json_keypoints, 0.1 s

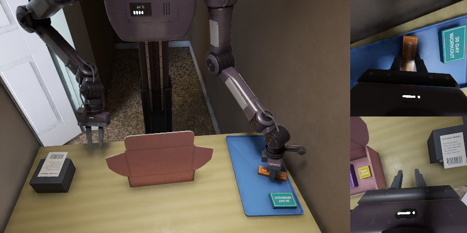R 261 -255 131, 49 -8 -87, -16 -99 0, 33. L 401 447 21, 9 19 -98, 91 -42 0, 35. Base. Camera 866 -11 824, -72 8 -69, 11 99 1
{"right": {"points": [202.4, -245.7, 235.5, 265.2, -229.1, 131.2, 256.9, -281.0, 131.2]}, "left": {"points": [391.0, 424.0, 138.3, 426.1, 435.8, 21.0, 376.4, 458.6, 21.1]}, "base": [0.0, 0.0, 0.000]}

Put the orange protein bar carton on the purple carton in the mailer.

{"left": {"points": [390.5, 423.6, 147.7, 425.1, 435.6, 30.3, 376.5, 457.9, 30.4]}, "base": [0.1, 0.0, 0.000]}
